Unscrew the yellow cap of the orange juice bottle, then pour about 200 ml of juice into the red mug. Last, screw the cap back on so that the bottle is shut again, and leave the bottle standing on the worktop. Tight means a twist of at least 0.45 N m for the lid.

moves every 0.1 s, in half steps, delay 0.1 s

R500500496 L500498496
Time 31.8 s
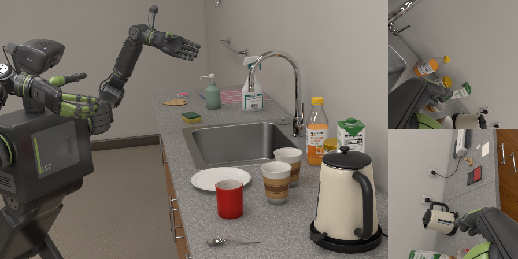C517 R428568578591504541536543417096t515488623i521606624m504606625r487607622l472604602e351596522 L488560709534498406414459470096t515512623i521394624m504394625r487393622l472396602e411615764

R501500497
R501502502503498501500
R502506510508494503500
R505510520515488504500e500502500 L499498498
R507514530520484506500e503502501
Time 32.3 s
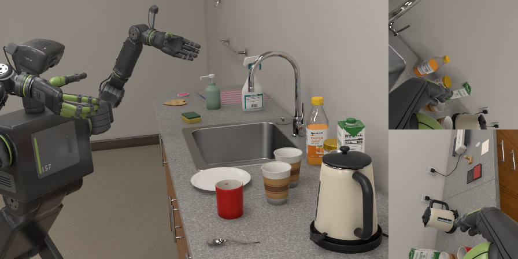C517 R428569580590504544537547420096t515488623i521606624m504606625r487607622l472604602e351597522 L488560709534498406414459470096t515512623i521394624m504394625r487393622l472396602e411615764

R506516537525482510500e506502499
R503518545530478512500e509504500
R501516553538474515500e506504499
R498516561546472518500e506506499
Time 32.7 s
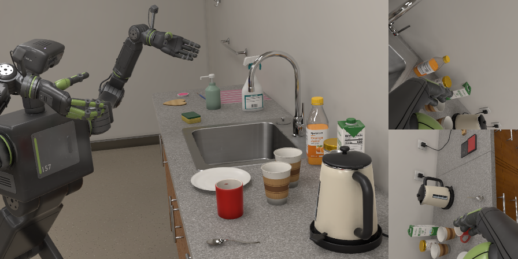C517 R429573590582500557544564437096t515488623i521606624m504606625r487607622l472604602e353597522 L488560709534498406414459470096t515512623i521394624m504394625r487393622l472396602e411615764

R493512565552470522500e509506500
R487506570558468526500e511508499
R481496573565468529500e512506501
R478486570572470535500e512506501
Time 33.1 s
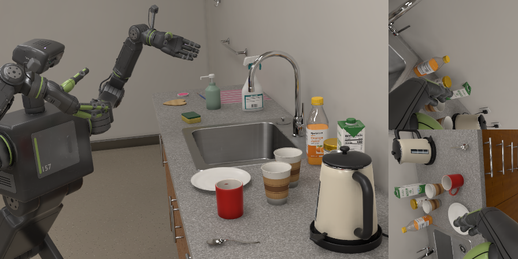C517 R426574605569487571539589478096t515488623i521606624m504606625r487607622l472604602e355598522 L488560709534498406414459470096t515512623i521394624m504394625r487393622l472396602e411615764

R473470566577470541500e512504501
R473454559583470545500e512502501
R476438549587472549500e514502502
R482424533592474554500e512502501
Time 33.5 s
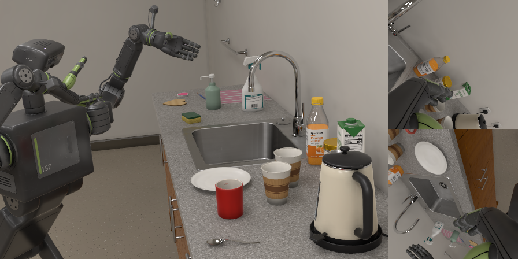C517 R421566620562465570508592539096t515488623i521606624m504606625r487607622l472604602e358598523 L487560709534498406414459470096t515512623i521394624m504394625r487393622l472396602e411615764

R492414517596476559500e510500502
R504404498598478562500e510498502
R518402478600482566500e515500504
R536406459601484569500e515500504
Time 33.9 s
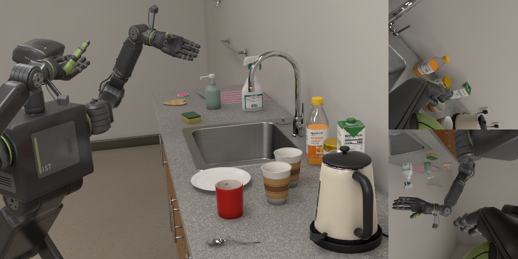C517 R421547622572452550466539586096t515488623i521606624m504606625r487607622l472604602e360597524 L487560709534498406414459470096t515512623i521394624m504394625r487393622l472396602e411615764

R552416442603484573500e512498503
R569432426603488573500
R583452412604492575500
R588476405602496576500
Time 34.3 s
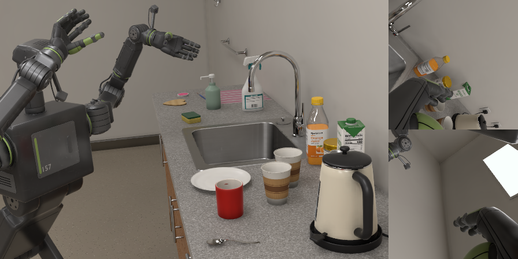C517 R434531609591469526461451578096t515488623i521606624m504606625r487607622l472604602e362596524 L488560709534498406414459470096t515512623i521394624m504394625r487393622l472396602e411615764

R594500403599498575500
R592524404597502574500e515500504
R586548406594506573500e516498506
R577570415590510573500e509494505
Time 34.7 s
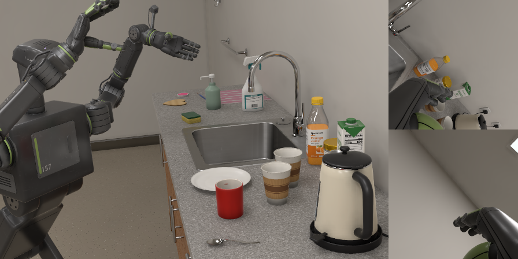C517 R454535589598509518505402520096t515488623i521606624m504606625r487607622l472604602e364595525 L488560709534498406414459470096t515512623i521394624m504394625r487393622l472396602e411615764

R564586424584514571500e507490506
R549598435579518569500e507490506
R534604446573520565500e507490506
R518604458566520564500e507490506
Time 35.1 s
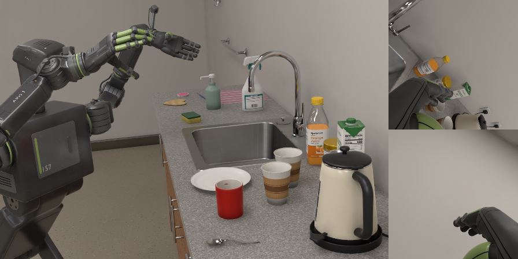C517 R466555574586545525551424460096t515488623i521606624m504606625r487607622l472604602e365594526 L488560709534498406414459470096t515512623i521394624m504394625r487393622l472396602e411615764

R504604467558522563500e507490506
R491598476552522559500e507490506
R482590484546522556500e507492506
R472580491538520553500e507492506
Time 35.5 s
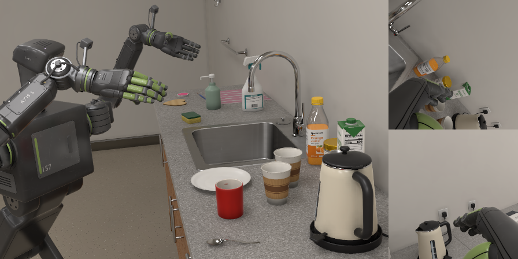C517 R466578568565566537565476428096t515488623i521606624m504606625r487607622l472604602e366592527 L488560709534498406414459470096t515512623i521394624m504394625r487393622l472396602e411615764

R467570496531518547500e504492505
R466558498527516543500e504492505
R466548498522514538500
R469540499518512534500
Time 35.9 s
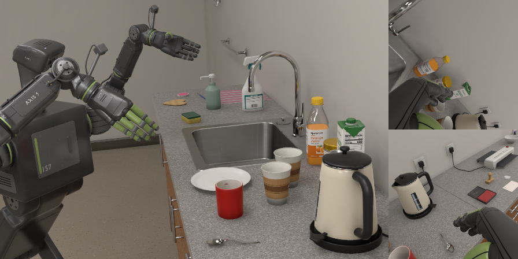C517 R458593568547575546556515419096t515488623i521606624m504606625r487607622l472604602e367591528 L488560709534498406414459470096t515512623i521394624m504394625r487393622l472396602e411615764

R471532500514510529500
R476522500510508522500
R482514500508506516500
R489508501504502509500
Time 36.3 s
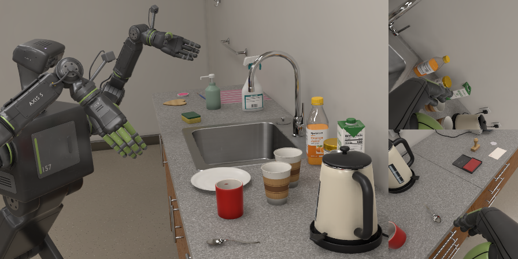C517 R452599569536578551546533417096t515488623i521606624m504606625r487607622l472604602e368591528 L488560709534498406414459470096t515512623i521394624m504394625r487393622l472396602e411615764

R496504500502500504500
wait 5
R498498496
hold
hold
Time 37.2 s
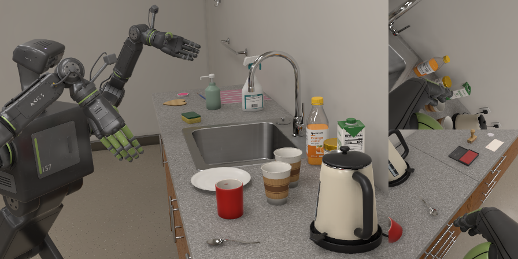C517 R451600569533579552544535418096t515488623i521606624m504606625r487607622l472604602e368591528 L488560709534498406414459470096t515512623i521394624m504394625r487393622l472396602e411615764

L514496496502496499500
L532494494504492498500
R498498496 L562492491506486499500
L583492489508482498500
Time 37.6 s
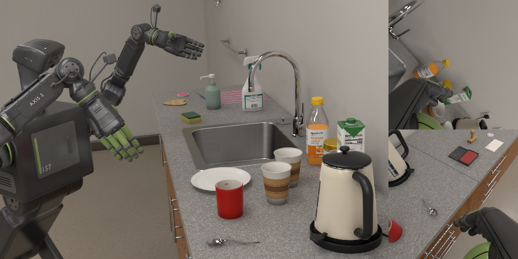C517 R451600569533579552544535418096t515488623i521606624m504606625r487607622l472604602e368591528 L495559708539500408416461464096t515512623i521394624m504394625r487393622l472396602e414611764

L597494485507480497500
L602496483506478495500
L603500480508478494500
L603506480508478494500
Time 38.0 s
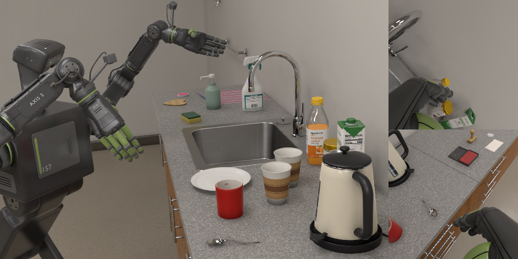C517 R451600569533579552544535418096t515488623i521606624m504606625r487607622l472604602e368591528 L517559706553505415421466449096t515512623i521394624m504394625r487393622l472396602e424602761

L601514479507480492500
L601520479506480493500
L596528479506482493500
L594536478507484492500
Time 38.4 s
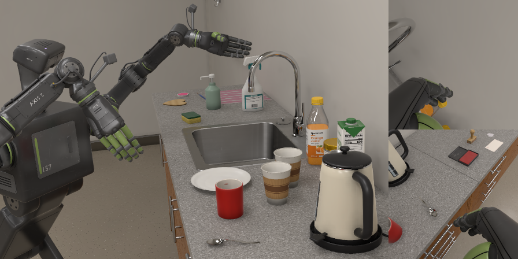C517 R451600569533579552544535418096t515488623i521606624m504606625r487607622l472604602e368591528 L540564702564507423427472437096t515512623i521394624m504394625r487393622l472396602e438598756

L589546478506484490500
L584554480505484491500
L578562483506486493500
L572568484506486495500
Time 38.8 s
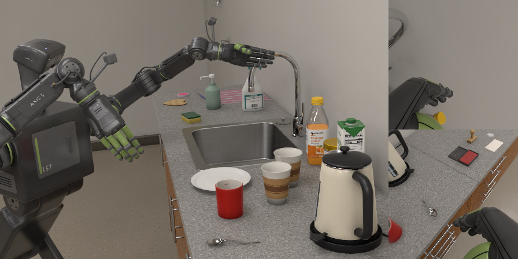C517 R451600569533579552544535418096t515488623i521606624m504606625r487607622l472604602e368591528 L559577698572507431433480429096t515512623i521394624m504394625r487393622l472396602e452605750

L567576486508488494500
L558582488508488494500
L549586492509490496500
L544590495509490496500
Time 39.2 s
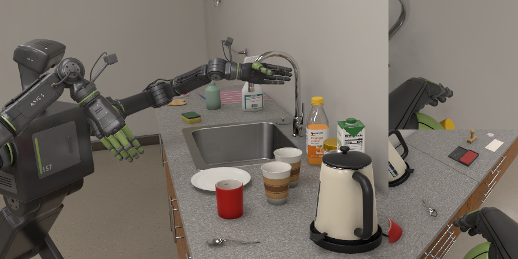C517 R452600569533579552544535418096t515488623i521606624m504606625r487607622l472604602e368591528 L573595696577509437438487422096t515512623i521394624m504394625r487393622l472396602e460616744

L537594498510492498500
L531600501510492498500
L522600505510494498500
L516602506511494499500
